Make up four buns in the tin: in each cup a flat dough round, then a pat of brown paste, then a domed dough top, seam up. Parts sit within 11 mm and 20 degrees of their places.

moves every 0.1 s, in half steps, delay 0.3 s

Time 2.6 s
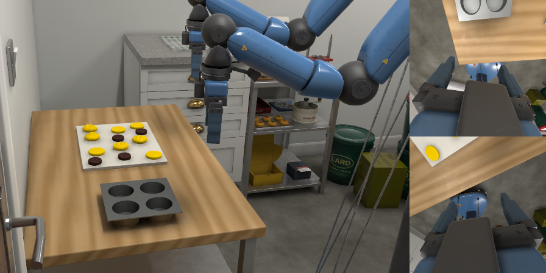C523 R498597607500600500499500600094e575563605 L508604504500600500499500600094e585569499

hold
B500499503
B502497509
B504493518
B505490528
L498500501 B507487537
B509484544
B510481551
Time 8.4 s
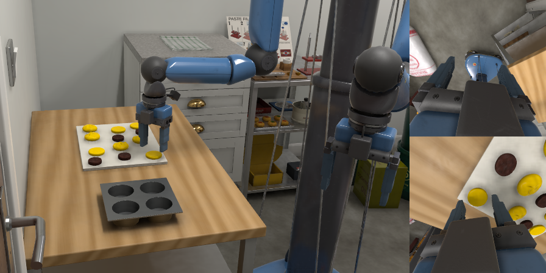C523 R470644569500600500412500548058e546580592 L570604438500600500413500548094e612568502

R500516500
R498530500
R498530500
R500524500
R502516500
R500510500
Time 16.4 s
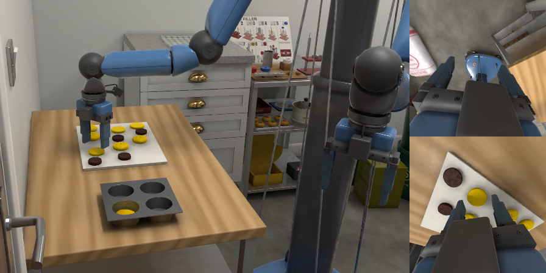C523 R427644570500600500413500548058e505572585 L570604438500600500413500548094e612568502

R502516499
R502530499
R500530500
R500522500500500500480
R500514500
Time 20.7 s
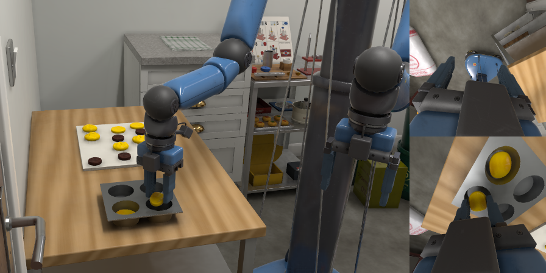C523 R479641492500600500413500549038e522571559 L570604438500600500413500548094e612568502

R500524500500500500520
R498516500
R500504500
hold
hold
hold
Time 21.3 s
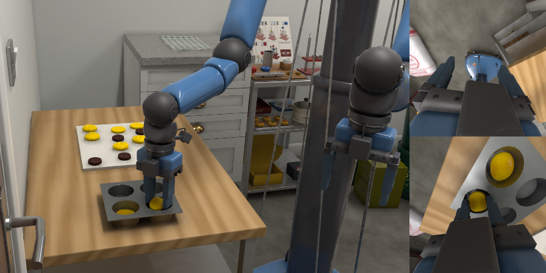C523 R479645492500600500413500549042e521571558 L570604438500600500413500548094e612568502

R500500500
hold
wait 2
R499484504
R497468512
R485470542
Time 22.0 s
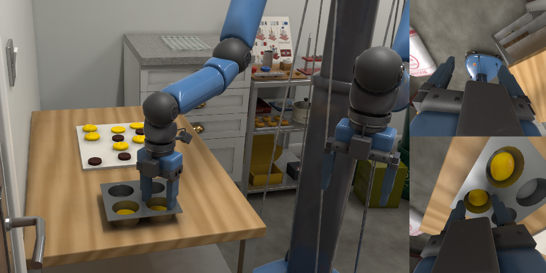C523 R479645492500600500413500549058e521571558 L570604438500600500413500548094e612568502

R475480574
R470492593
R466498599
R466500599
R466500599
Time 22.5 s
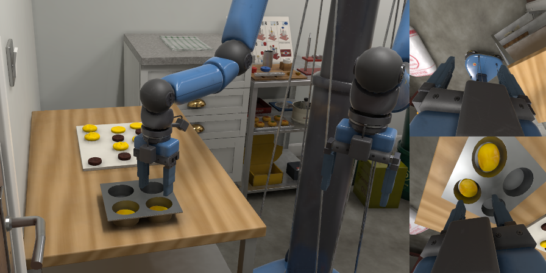C523 R476639501500600500413500549058e523574565 L570604438500600500413500548094e612568502

R468500599
R469500597
R467500597
R466500599
R466500599
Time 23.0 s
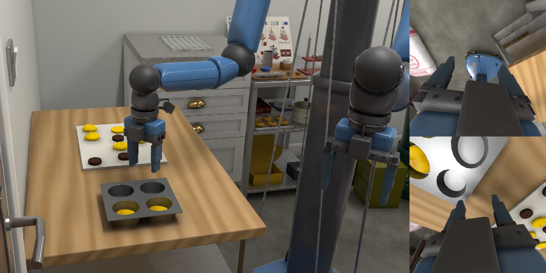C523 R466639528500600500413501548058e528578580 L570604438500600500413500548094e612568502

R466500599
R464500598
R466500599
R466500599
R466500599
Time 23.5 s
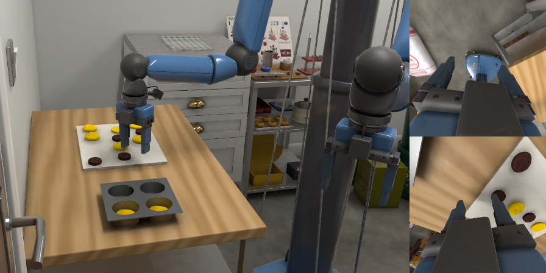C523 R457639556500600499413501548058e531579587 L570604438500600500413500548094e612568502

R464500598
R464500598
R464500598
R464500598
R467508595
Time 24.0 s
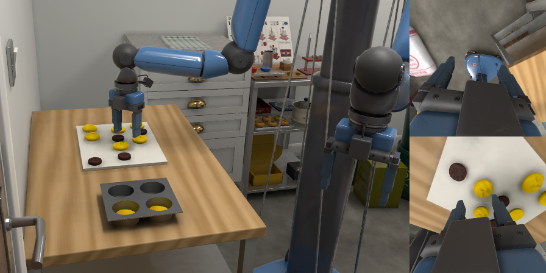C523 R448639583500600499413501548058e527579590 L570604438500600500413500548094e612568502

R472516586
R478520560
R487522534
R495514513
hold
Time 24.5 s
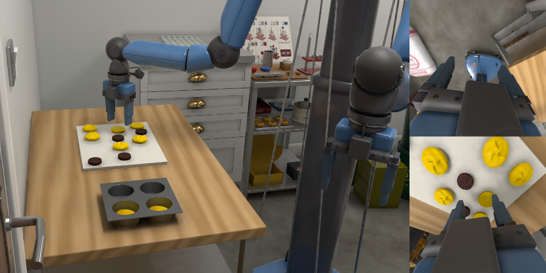C523 R439641610500600499413501548058e517576596 L570604438500600500413500548094e612568502

hold
hold
hold
hold
R500516500
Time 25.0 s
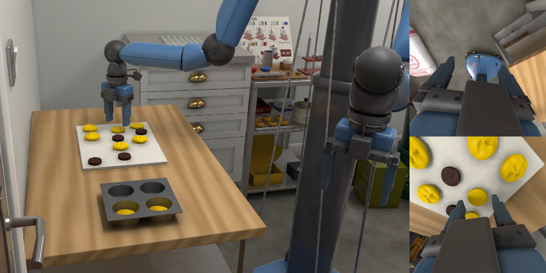C523 R437644614500600500413500548058e514575597 L570604438500600500413500548094e612568502

R500530500
R500530500
R500524500500500500480
R502514500
R500506502
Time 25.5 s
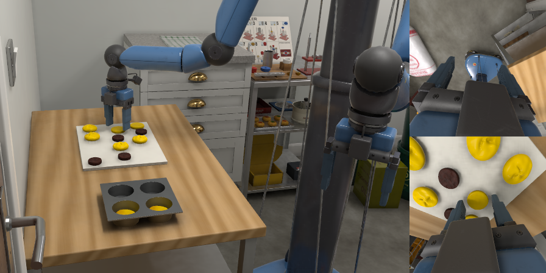C523 R437648614500600500413500548058e514575597 L570604438500600500413500548094e612568502

hold
hold
R502500499
hold
hold
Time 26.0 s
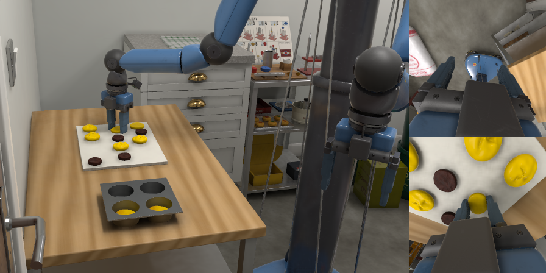C523 R437651614500600500413500548038e513575598 L570604438500600500413500548094e612568502

hold
R500498500
R500496500
R500492502
R500488500
R501480494
R502470486
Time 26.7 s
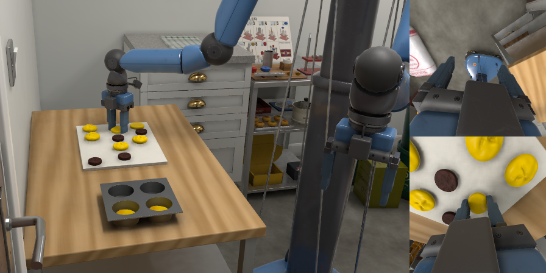C523 R437651614500600500413500548038e513575598 L570604438500600500413500548094e612568502

R506464469
R509462451
R511468433
R513478417
R514488406
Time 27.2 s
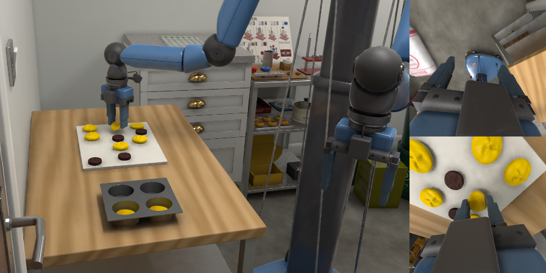C523 R438644610500600500413500549038e516576596 L570604438500600500413500548094e612568502

R515496401
R517498401
R517498401
R517500401
R515500401
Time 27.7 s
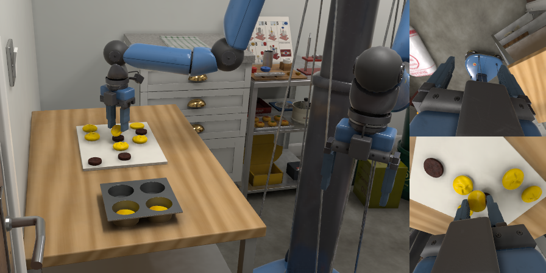C523 R441639587500600501413500549038e521577590 L570604438500600500413500548094e612568502

R515500401
R515500401
R515500401
R515500401
R517498401
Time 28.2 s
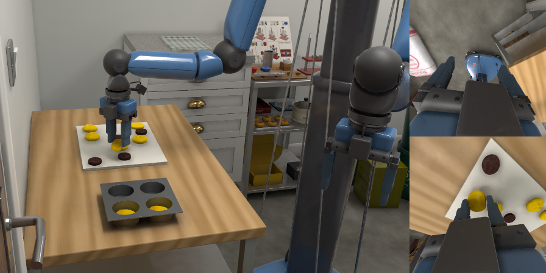C523 R446639559500600501413500549038e522577584 L570604438500600500413500548094e612568502

R515498401
R515500403
R516500405
R514502413
R512504422
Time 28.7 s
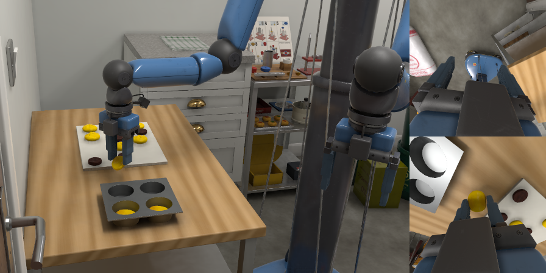C523 R450639531500600501413500549038e517575575 L570604438500600500413500548094e612568502

R509506440
R507508458
R504508476
R502504490
hold
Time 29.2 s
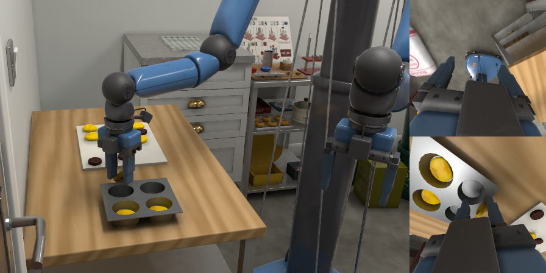C523 R454640509500600501413500549038e512570563 L570604438500600500413500548094e612568502

hold
R500500500
R500500500
R500494502500500502520
R500488506
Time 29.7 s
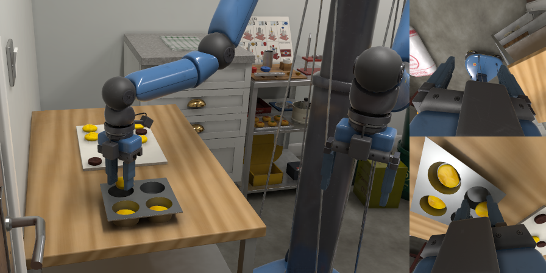C523 R455641505500600500413500549038e511569560 L570604438500600500413500548094e612568502

R503484519
R505486536
R506492541
R504496532
R502498517
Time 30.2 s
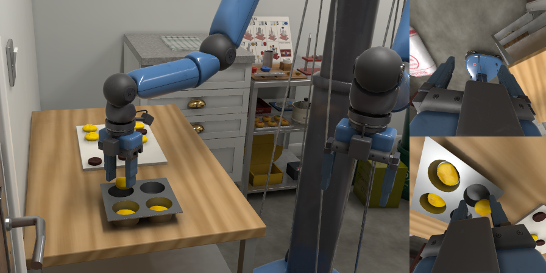C523 R455639507499600500413500548055e512570562 L570604438500600500413500548094e612568502

hold
R500500500
hold
hold
R500514500
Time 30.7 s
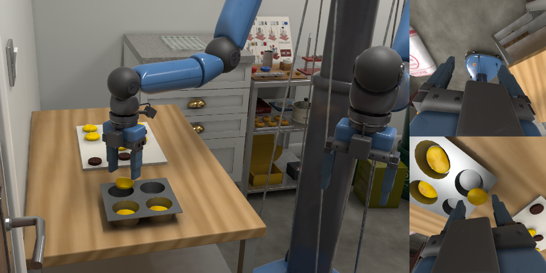C523 R456638514499600500413500548058e515573567 L570604438500600500413500548094e612568502

R500528500
R500528500
R500524500
R500516500
R502508500
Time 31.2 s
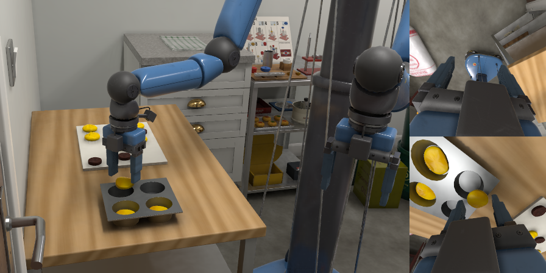C523 R456641514500600500413500548058e515572567 L570604438500600500413500548094e612568502

hold
R502502500
hold
hold
R500502500500500498480
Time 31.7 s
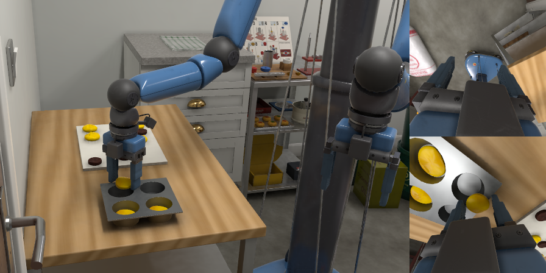C523 R456645514499600500413500548058e515572567 L570604438500600500413500548094e612568502

R500500500
hold
hold
hold
hold
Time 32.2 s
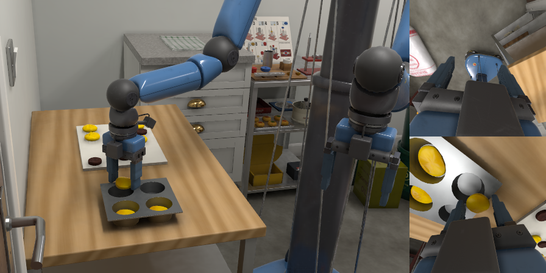C523 R456645514500600500413500549058e514572566 L570604438500600500413500548094e612568502

R500500502500500500497
hold
hold
R502500500
R500498500
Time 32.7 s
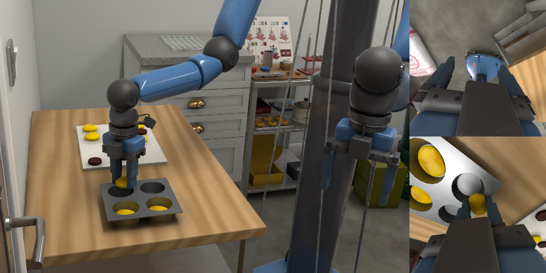C523 R456645514500600500413500549035e514572566 L570604438500600500413500548094e612568502

R500496500
R500494500
R500494500
R499490496
R499484489
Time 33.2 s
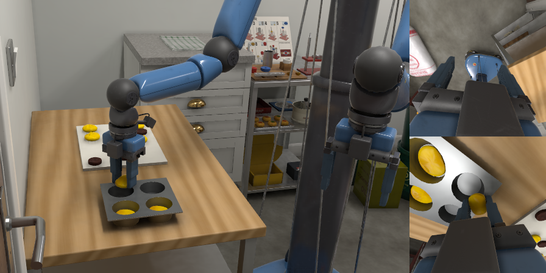C523 R456644514500600500413500549035e514572566 L570604438500600500413500548094e612568502

R499482481
R497484472
R495490470
R496498474
R499502481
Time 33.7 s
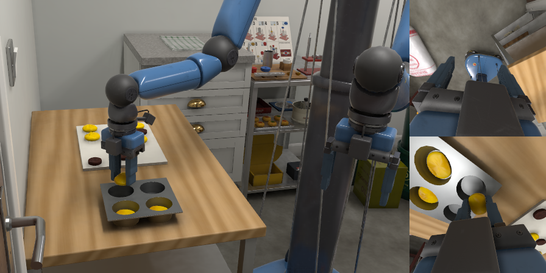C523 R455641511500600500413500549035e514571565 L570604438500600500413500548094e612568502

R501504490
R499502496
hold
hold
R502500500
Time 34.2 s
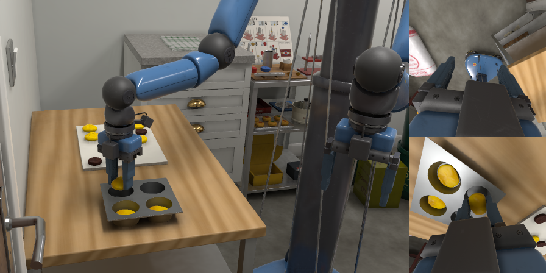C523 R455641505500600500413500549035e511569561 L570604438500600500413500548094e612568502

hold
R502500500
R502500500
hold
hold
R500512500
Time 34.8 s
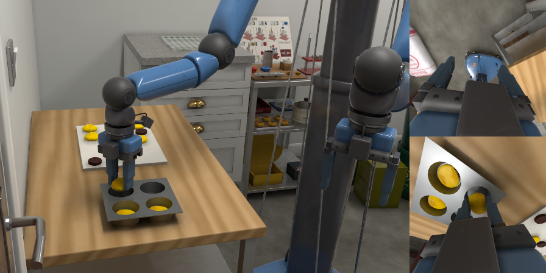C523 R455641505500600500413500549035e511569561 L570604438500600500413500548094e612568502

R500522500500500500523
R500516502
hold
hold
R502498500
hold
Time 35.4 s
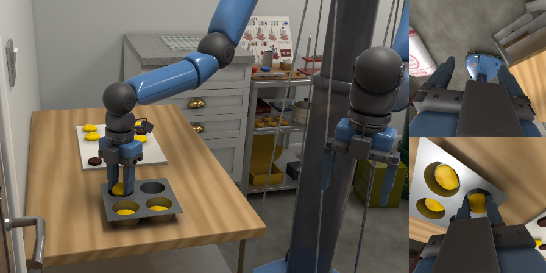C523 R455645505500600500413500549035e510568560 L570604438500600500413500548094e612568502

hold
hold
hold
hold
hold
hold
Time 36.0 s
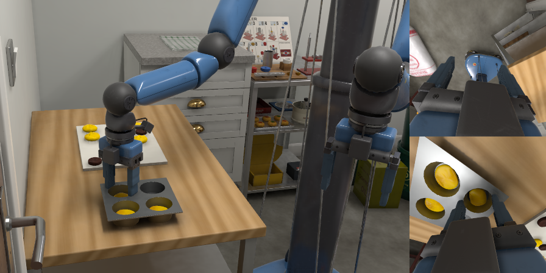C523 R455644505500600500413500549058e511568560 L570604438500600500413500548094e612568502

R499484504
R498468514500498500500
R499470545
R498482580500498500500
R499492601500496500500
R498496605500496500500
R497500607500496500500
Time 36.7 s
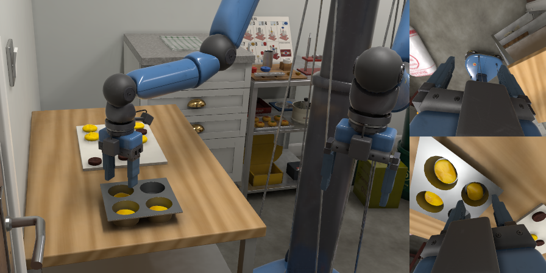C523 R455640510500600500412500548058e513571564 L570604438500600500413500548094e612568502

R498502605500496500500
R496502604502496500500
R496500604502496500500
R498500605
R498500605502498500500
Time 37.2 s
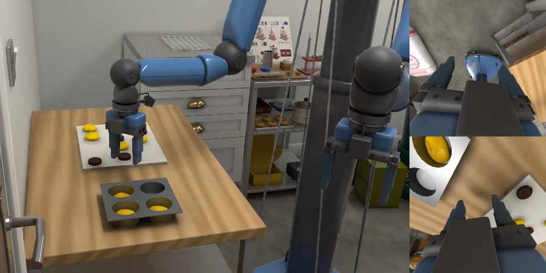C523 R454639539500600499410501544058e523577580 L570604438500600500413500548094e612568502

R497500607502496500500
R497500607500496500500
R496500604500496500500
R496500604502496500500
R495500606502496500500
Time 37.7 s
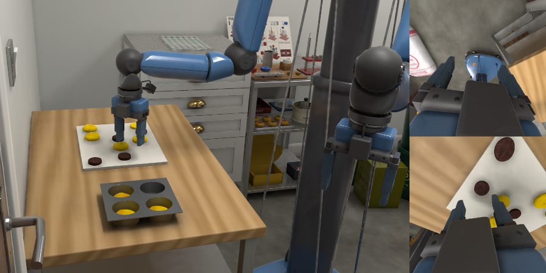C523 R453639568500600500409500541058e531579588 L570604438500600500413500548094e612568502

R497500607502496500500
R495500606
R496502604502498500500
R495508600502496500500
R495516592502496500500
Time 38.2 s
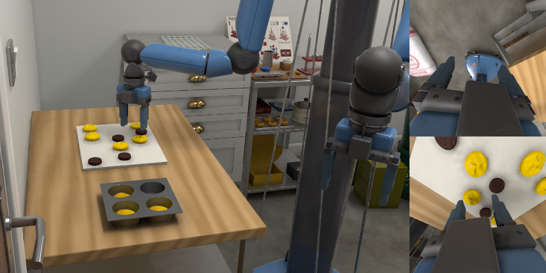C523 R452639597500600499407500538058e532579592 L570604438500600500413500548094e612568502

R497522567
R498522539
R498514516
R497504503502498500500
hold
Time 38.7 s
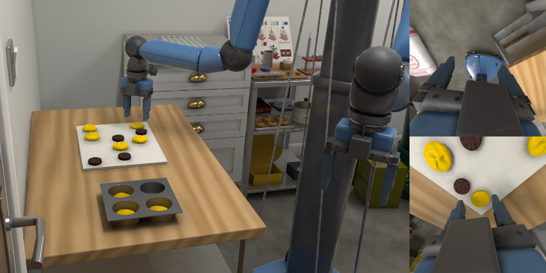C523 R452642622500600499406500535058e527578597 L570604438500600500413500548094e612568502

hold
R500514498
R500530498
R498530500
R498524500500500500480
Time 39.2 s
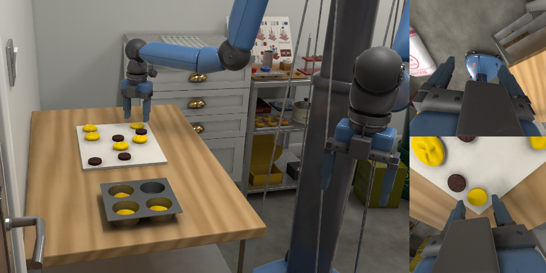C523 R451644624499600500406499534058e526578597 L570604438500600500413500548094e612568502

R500514500
R502506500
hold
R500500500500500500497
R500500500500500500490
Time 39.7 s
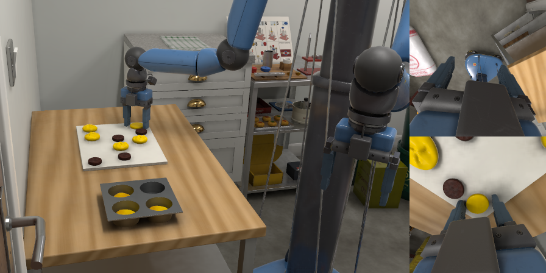C523 R451651624500600500406500534053e525578597 L570604438500600500413500548094e612568502

hold
R500500500500500500509
hold
hold
R500498500500500500505
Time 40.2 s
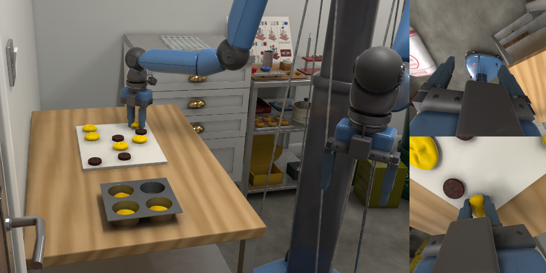C523 R451651624500600500406500534029e525578597 L570604438500600500413500548094e612568502

hold
R500498500
hold
hold
R500502500
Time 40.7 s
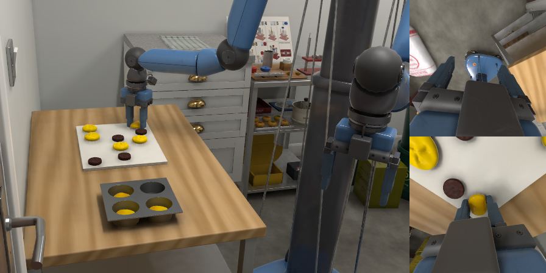C523 R451651624500600500406500534038e525578597 L570604438500600500413500548094e612568502

hold
hold
R500498500
R500494500
R500492500
R500488500
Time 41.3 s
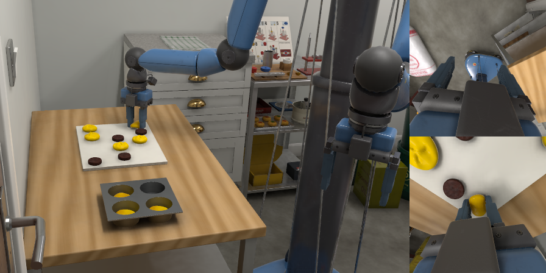C523 R451651624500600500406500534034e525578597 L570604438500600500413500548094e612568502

R502480492
R504470483
R507462467
R511462449
R515470427
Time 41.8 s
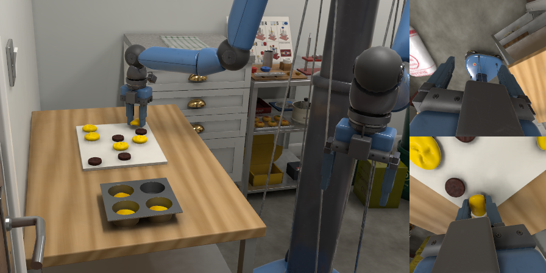C523 R451648623500600500406500534034e526578597 L570604438500600500413500548094e612568502

R517478411
R519488404
R520496400
R520500398
R520502398
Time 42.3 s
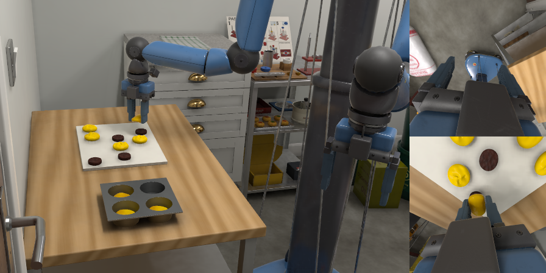C523 R454639607500600501406499534034e533579593 L570604438500600500413500548094e612568502

R520500398
R521500396
R521500396
R521500396
R518500397
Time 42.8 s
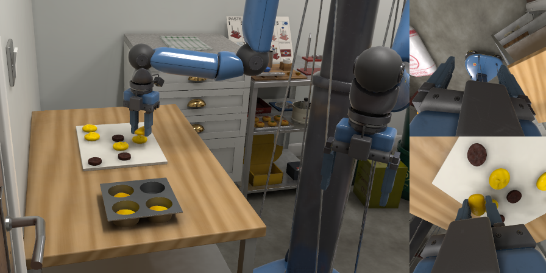C523 R460639579500600501406499534034e539580591 L570604438500600500413500548094e612568502

R519500395
R519500395
R520502398
R518500397
R518500397
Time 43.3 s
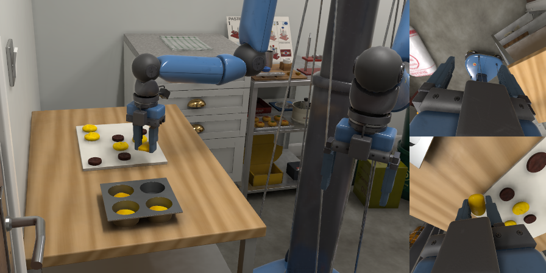C523 R466638550499600501406499534034e536580588 L570604438500600500413500548094e612568502

R516502407
R515504417
R512508437
R507508456
R505506474
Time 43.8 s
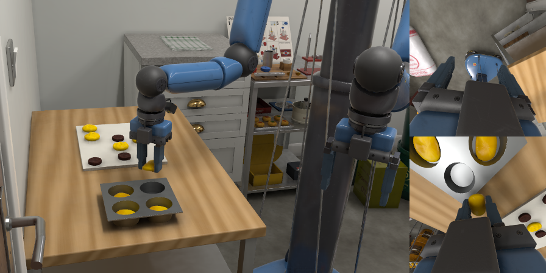C523 R471639522500600501406499534034e529578578 L570604438500600500413500548094e612568502

R503504488
R501502496
hold
hold
hold
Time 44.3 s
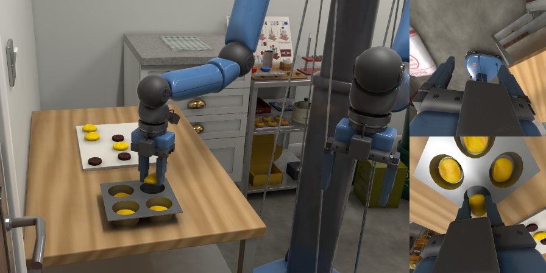C523 R474641511500600500406500535034e525576572 L570604438500600500413500548094e612568502

R500512500
R500524500500500500519
R500518500
hold
hold
hold
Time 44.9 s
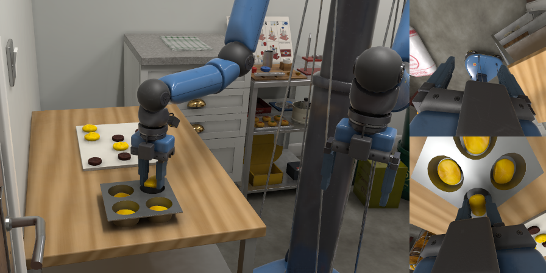C523 R474644511500600500406500534034e525576571 L570604438500600500413500548094e612568502

hold
hold
hold
R499484504
R495470511
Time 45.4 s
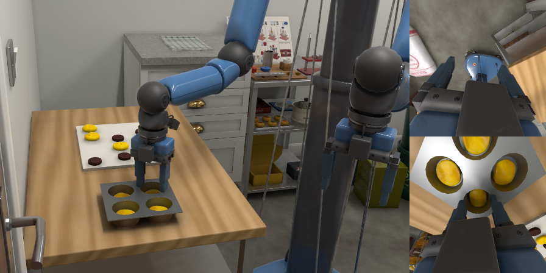C523 R473645511500600500406500534053e525576571 L570604438500600500413500548094e612568502

R482472539
R468480568500500500496
R461490587
R459498595
R457500594
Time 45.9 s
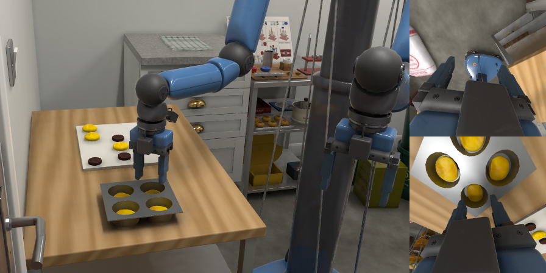C523 R472640514500600500406500534053e526577573 L570604438500600500413500548094e612568502

R457500594
R457500594
R458502592
R459508588
R463518581
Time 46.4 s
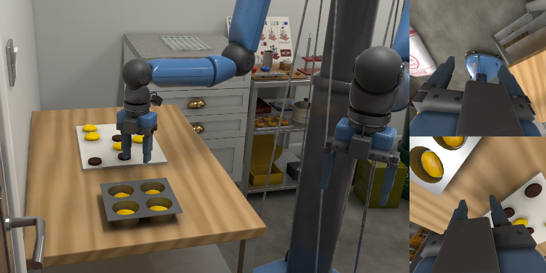C523 R460639540500600500406500534049e528578582 L570604438500600500413500548094e612568502

R473522557
R484522529
R493514511
hold
hold
